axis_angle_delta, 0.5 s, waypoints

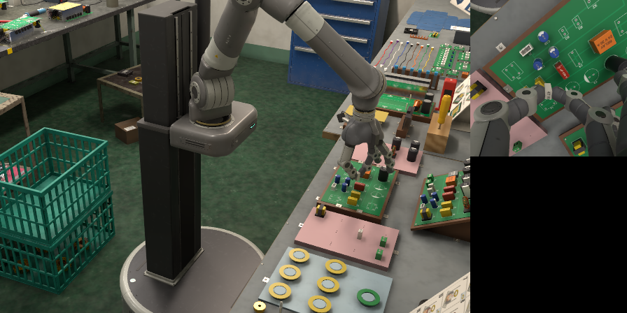R 562 -45 103, 5 5 -100, 62 78 7, 5, tips 0 -16 176, 30 98 175, 0 12 178, -30 95 176. Base. Camera 777 -1396 881, -36 79 -49, 90 43 3

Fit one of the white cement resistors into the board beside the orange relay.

position: -3.9 8.5 -1.0; rotation: -0.03 0.03 1.00 32.6; gripper: 0.0; thumb: 0.0 0.8 -0.3; index: 0.0 -0.4 0.2; middle: 0.0 -1.2 -0.5; ring: 0.0 0.0 0.0
